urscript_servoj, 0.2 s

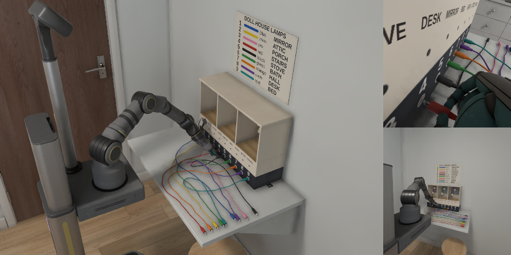R joints -28 59 -11 78 132 -45 -20, 611 72 24, 49 5 -87, -1 -100 -7, 1, tips 16 29 90, 15 48 91, 5 38 53. Torso joints 558. Base. Camera -234 -1272 1189, 40 74 -54, 88 -47 0
servoj([-0.4894, 1.0243, -0.1945, 1.3629, 2.2996, -0.7889, -0.3504])
rq_move(251)
set_thumb([0.016, 0.029, 0.090])
set_index([0.015, 0.048, 0.091])
set_middle([0.005, 0.038, 0.053])
set_torso([0.558])
set_base([0.000, 0.000, 0.0000])

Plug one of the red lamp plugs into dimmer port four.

servoj([-0.4670, 1.0526, -0.1774, 1.3032, 2.3157, -0.8150, -0.3869])
rq_move(255)
set_thumb([0.016, 0.035, 0.086])
set_index([0.017, 0.041, 0.088])
set_base([0.000, 0.000, -0.0002])
